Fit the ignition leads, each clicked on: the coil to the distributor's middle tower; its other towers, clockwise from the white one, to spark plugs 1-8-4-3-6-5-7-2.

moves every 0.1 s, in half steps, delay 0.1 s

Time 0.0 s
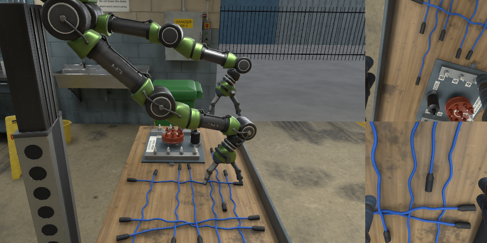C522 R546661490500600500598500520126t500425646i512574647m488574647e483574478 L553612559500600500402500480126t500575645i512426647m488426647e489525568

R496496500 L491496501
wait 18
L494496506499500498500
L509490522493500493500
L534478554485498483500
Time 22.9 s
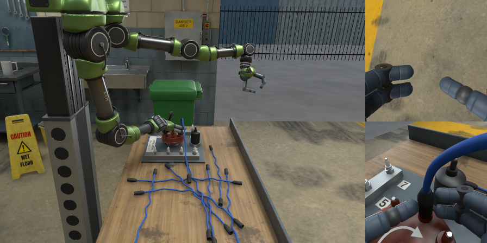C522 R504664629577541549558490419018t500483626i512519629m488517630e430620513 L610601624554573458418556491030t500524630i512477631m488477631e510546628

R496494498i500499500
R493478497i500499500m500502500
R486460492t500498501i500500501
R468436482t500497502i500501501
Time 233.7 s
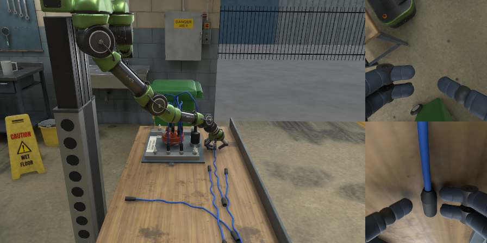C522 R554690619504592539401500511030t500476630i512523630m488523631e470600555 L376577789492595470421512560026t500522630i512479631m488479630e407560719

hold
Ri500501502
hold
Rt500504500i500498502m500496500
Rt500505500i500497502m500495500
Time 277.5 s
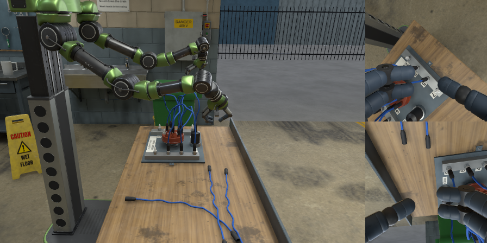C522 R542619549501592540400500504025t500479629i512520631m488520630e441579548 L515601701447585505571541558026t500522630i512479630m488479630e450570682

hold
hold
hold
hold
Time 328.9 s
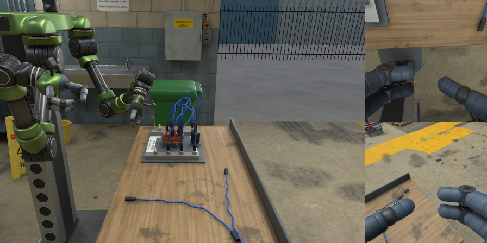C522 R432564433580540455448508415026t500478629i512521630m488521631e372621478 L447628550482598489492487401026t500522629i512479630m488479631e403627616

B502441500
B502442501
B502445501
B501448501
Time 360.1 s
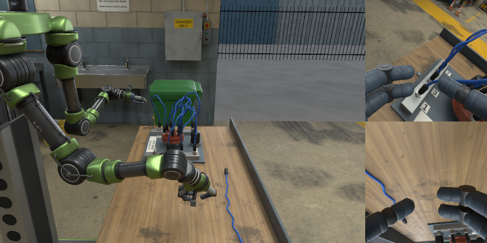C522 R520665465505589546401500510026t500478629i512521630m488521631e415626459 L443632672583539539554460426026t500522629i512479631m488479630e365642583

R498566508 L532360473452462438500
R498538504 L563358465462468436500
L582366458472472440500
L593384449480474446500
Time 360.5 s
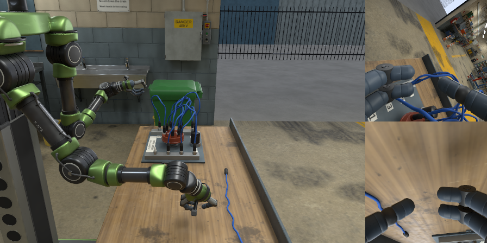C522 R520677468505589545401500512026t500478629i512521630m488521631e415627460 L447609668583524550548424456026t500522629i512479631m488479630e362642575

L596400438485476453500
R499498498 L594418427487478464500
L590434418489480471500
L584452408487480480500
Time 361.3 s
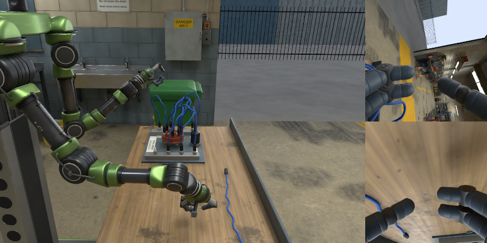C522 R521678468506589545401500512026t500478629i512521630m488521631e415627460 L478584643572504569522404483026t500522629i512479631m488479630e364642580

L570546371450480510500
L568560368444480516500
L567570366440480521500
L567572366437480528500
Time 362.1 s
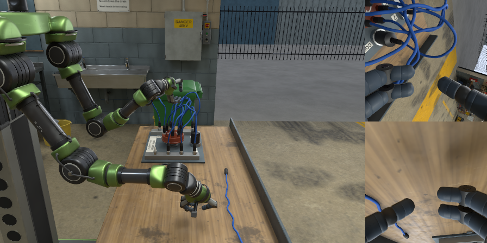C522 R521678468506589545401500512026t500478629i512521630m488521631e414627460 L503604598547562563537422550026t500522629i512479631m488479630e402634571

L581534362435486536500
L579530363440490535500
L578530364441492534500
L572530370445492532500
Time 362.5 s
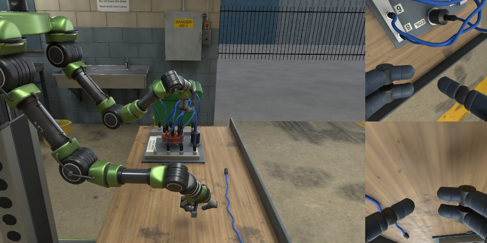C522 R521678467506589545401500512026t500478629i512521630m488521631e414627460 L517612573526589536544456578026t500522629i512479631m488479630e426617561

L565534377446492531500
L552538387447490528500
L541540399449488527500
L527540415451486524500
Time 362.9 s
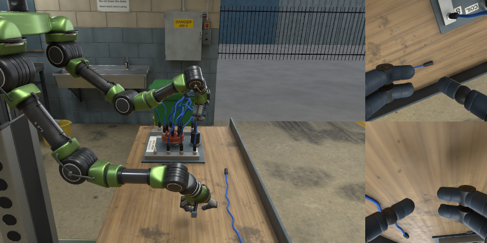C522 R521678467506589545401500512026t500478629i512521630m488521631e414627460 L529618550506600507545491589026t500522629i512479631m488479630e441597555

L516536431458484519500
R497498502 L509532450467486516500
L502524466476488510500
L498512482485492507500
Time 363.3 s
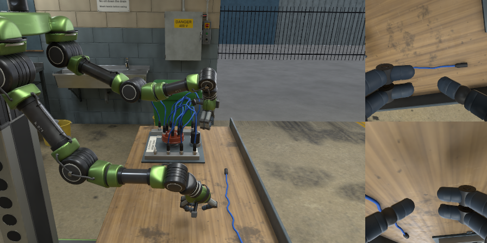C522 R521678467506589545401500512026t500478629i512521630m488521631e414627460 L533625536493598482536519591026t500522629i512479631m488479630e448582554

hold
hold
L497500502
hold
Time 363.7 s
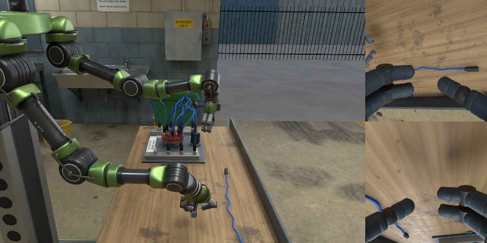C522 R521678467506589545401500512026t500478629i512521630m488521631e414627460 L533626533491596475532526591026t500522629i512479631m488479630e450579555

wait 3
L494498506
R497498499
hold
L495498503
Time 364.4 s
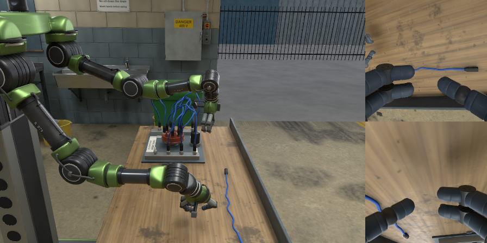C522 R521678467506589545401500512026t500478629i512521630m488521631e414627460 L533626534491596475532526591026t500522629i512479631m488479630e449579555

hold
hold
hold
B502505500
B506513500
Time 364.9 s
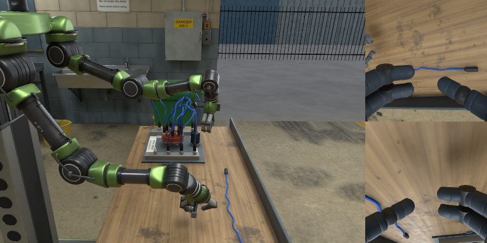C522 R520678467506589545401500512026t500478629i512521630m488521631e414627460 L533626534491596475532526591026t500522629i512479631m488479630e449580555

B512524500
B516534500
B520543501
B524550501
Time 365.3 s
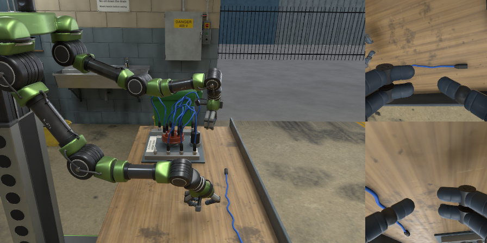C522 R526678478506589545401500512026t500478629i512521630m488521631e418627469 L538626544491597476532526591026t500522629i512479631m488479630e454579564

R498496504500500500500 B527555500
B528559500
B529562500
B530563500
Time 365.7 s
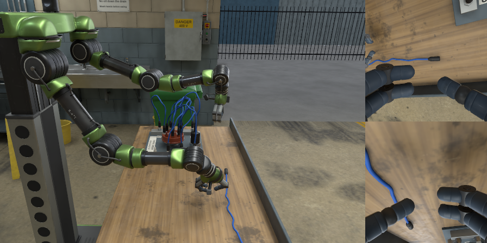C522 R537678502505589545401500512026t500478629i512521630m488521631e429627492 L549627569491596475532526591026t500522629i512479631m488479630e464580587

B529562500
B528559501
B526555501
B524549501
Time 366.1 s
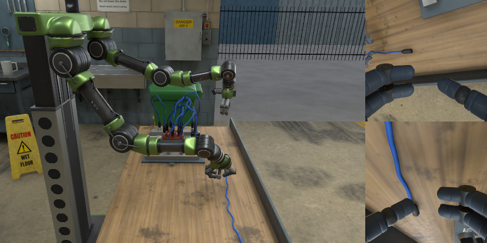C522 R550678528505589545401500512026t500478629i512521630m488521631e442627518 L562627595491596475532526591026t500522629i512479631m488479630e477580613

B520542500
B516534500
B512525500
B507515500
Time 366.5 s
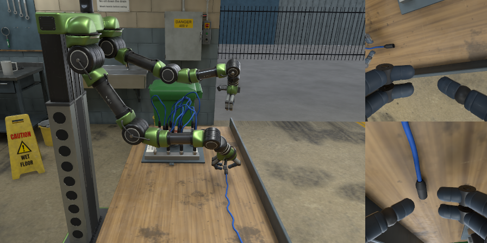C522 R558678546505589545401500512026t500478629i512521630m488521631e450627536 L570627612491596475532527591026t500522629i512479631m488479630e485580631

R497498495
hold
hold
hold
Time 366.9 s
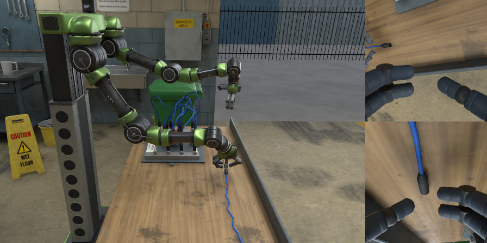C522 R558678547505589545401500512026t500478629i512521630m488521631e452627540 L570626614491596475532526591026t500522629i512479631m488479630e487580635

hold
hold
hold
hold
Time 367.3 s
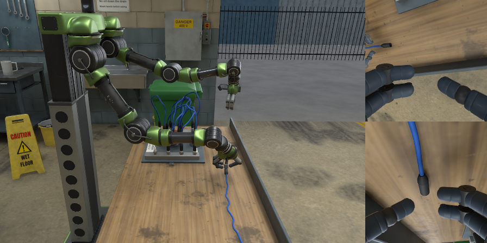C522 R559678547505589545401500512026t500478629i512521630m488521631e452627540 L571627614491596475532526591026t500522629i512479631m488479630e487580635

hold
R501512506t500498500i500502500m500502500
R507528515
R510540520498500501500
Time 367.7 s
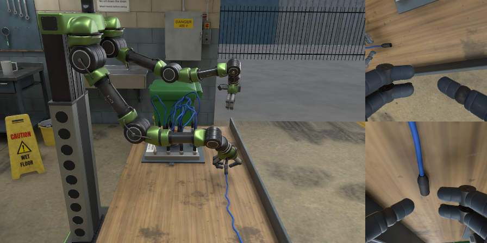C522 R559679548506589545401500512027t500477629i512521630m488522631e452627540 L571626613491596475532526591026t500522629i512479631m488479630e487580635

R510540520
R507536519497498499500
R503532517
R500530514
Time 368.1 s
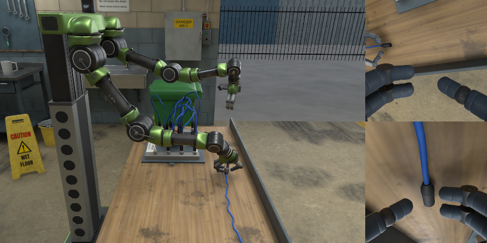C522 R561686551505590544401500511030t500476629i512523630m488523631e455625541 L571626614491596475532526591026t500522629i512479631m488479630e487580635

R499524513
R498516508
R499506506
hold
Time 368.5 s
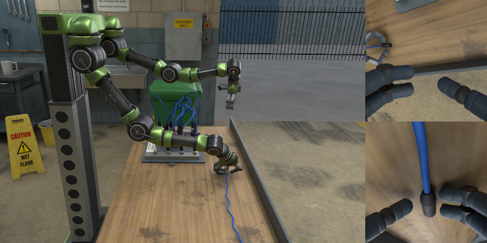C522 R561690552505590544401500511030t500476629i512523630m488523631e456625541 L571626614491596475532526591026t500522629i512479631m488479630e487580635

hold
Rt500504500i500497501m500496500
Ri500496501m500495500
Rt500505500m500495500
Rt500505500i500496501m500495500
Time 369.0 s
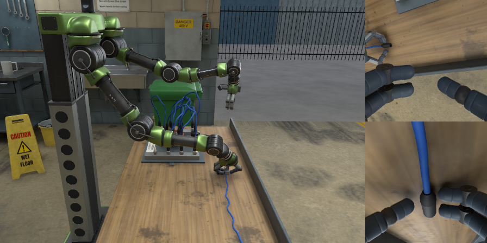C522 R561690552505590544401500511025t500479629i512521629m488520631e456625541 L571626614491596475532526591026t500522629i512479631m488479630e487580635

Rt500505500i500496501m500495500
Rt500505500i500496501m500495500
Rt500505500i500496501m500495500
Rt500505500i500496501m500495500
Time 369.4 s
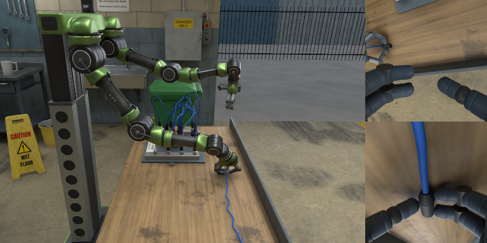C522 R561690553505590544401500511015t500484629i512517629m488515631e456625541 L571626614491596475532526591026t500522629i512479631m488479630e487580635

Rt500504498i500498500m500496498
Rt500512491i500491496m500489494
Rt500520483i500485491m500483488
Rt500521482i500484490m500481487
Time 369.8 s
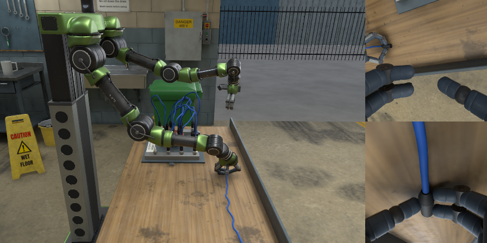C522 R561690553505590544401500511011t500486629i512515630m488514631e456625541 L570626614491596475532526591026t500522629i512479631m488479630e487580635

Rt500519486i500482490m500480487 L497498502
Rt500518488
Rm500480486
hold
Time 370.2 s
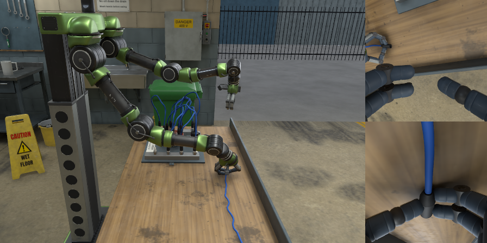C522 R561690553505590544401500511009t500489626i512516629m488514631e456625541 L571626614491596475532526591026t500522629i512479631m488479630e487580635

R497496502
R498480501
R497458502t500516490i500483491m500480487
R490428506501498497500t500513493i500486492m500483489
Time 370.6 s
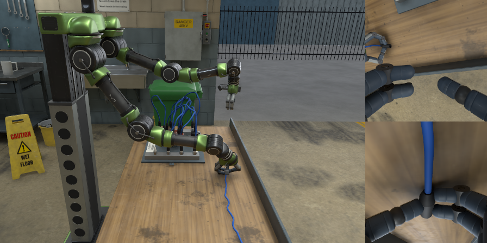C522 R561689553505590544401500511009t500489626i512515630m488514631e456625542 L571626614491596475532526591026t500522629i512479631m488479630e487580635

R475408513503492493500t500511495i500487493m500484490
R445406529505480485500
R414410544507468477500t500514492i500485491m500483488
R384418556505458471500t500517489i500484490m500481486
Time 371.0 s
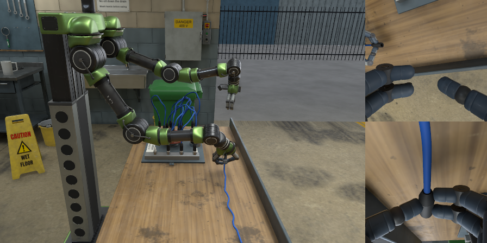C522 R556675555507589546400505505009t500488627i512515630m488513631e450629542 L571626614491596475532526591026t500522629i512479631m488479630e487580635

R367418559505454466500t500519487i500482489m500480485
R358418556507454465500t500518488
R351420548508458467500
R347420539509464473500
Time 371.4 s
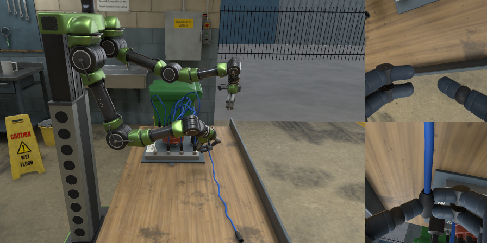C522 R534661565512585551405525480009t500488627i512515630m488514631e430638545 L571626614491596475532526591026t500522629i512479631m488479630e487580635

R345422531510470478500
R343424525509474485500
R342428523511476488500
R340438531512472485500
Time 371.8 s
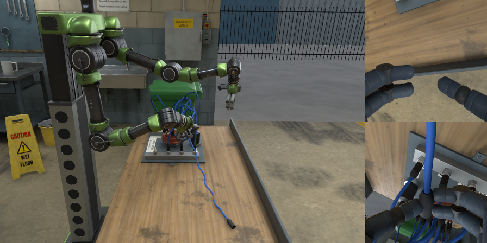C522 R508647570514581557414539466009t500488627i512515630m488514631e409642548 L571626614491596475532526591026t500522629i512479631m488479630e487579635

R344450545512464478500
R362472563515456464500t500517489m500479484
R387490576520454452500
R418506580527460441500
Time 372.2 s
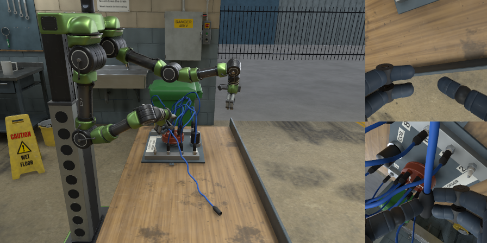C522 R482639578513575565430554453009t500488627i512515630m488513631e388641552 L570626614491596475532526591026t500522629i512479631m488479630e487579635

R447518578531470433500
R470528566533486432500
R485538554530502434500
R488550548513512438500t500517490i500482488
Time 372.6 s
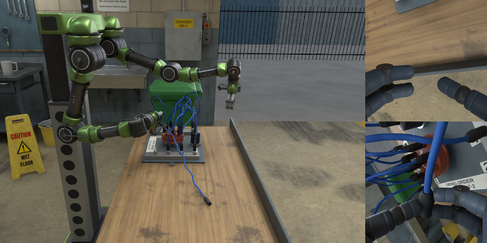C522 R474642591526554580465582456009t500488627i512515630m488513631e370636555 L571626614491596475532526591026t500522629i512479631m488479630e487579635

R485558547492514439500t500514493i500484490m500481486
R480554550468504442500t500510496i500487492m500484488
R477542554452492445500
R478522556441482447500t500511495
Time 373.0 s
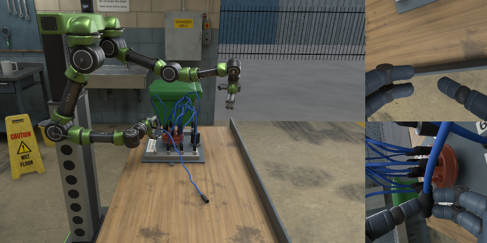C522 R472651600548545575493587452010t500487628i512515629m488513631e358631550 L570626614491596475532526591026t500522629i512479631m488479630e487579635

R483504553438476449500t500514492i500486491m500482486
R491486546436474450500t500517489i500485490m500481485
R497474540436476450500t500519488i500483490m500479484
R505460535438480447500i500483489
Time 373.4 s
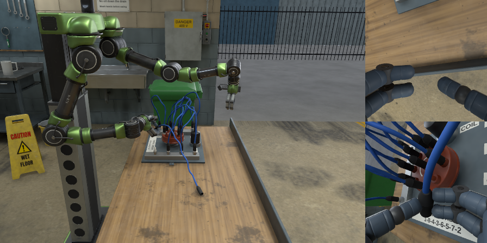C522 R470653608554556563525561425009t500487628i512514629m488513631e359631539 L571626614491596475532526591026t500522629i512479631m488479630e487579635

R511450533443484443500t500517490i500484490m500480485
R520440532446488440500t500513493i500486492m500483487
R529440531452490438500t500512495i500488493m500484488
R540478534465494451500
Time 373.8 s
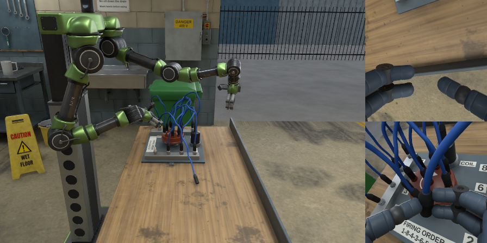C522 R472644613568554550547520414010t500487628i512514629m488513631e367634531 L571626614491596475532526591026t500522629i512479631m488479630e487579635

R548524536480496468500t500512494
R542554530
R531556519497500495500t500514492i500487493m500483487
R515538509t500516490i500486492m500482486
